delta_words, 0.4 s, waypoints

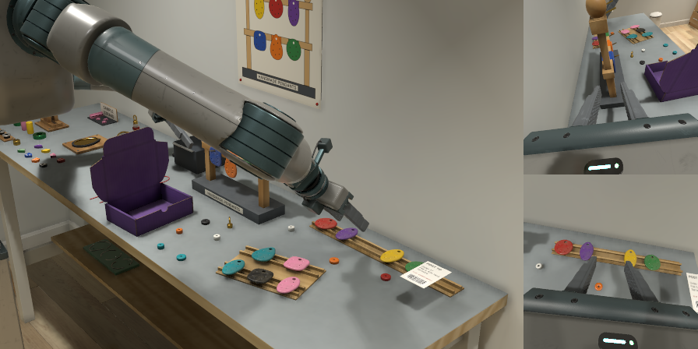R 186 717 1392, 52 72 47, 67 0 -75, 60. L -199 699 1863, 56 50 -66, -76 0 -64, 42. Base. Camera 826, -1 40 92, 100 2 0

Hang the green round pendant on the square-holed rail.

R right 124 down 43 near 77 tipnear 9 cw 1 tipleft 11 L right 0 B500500500
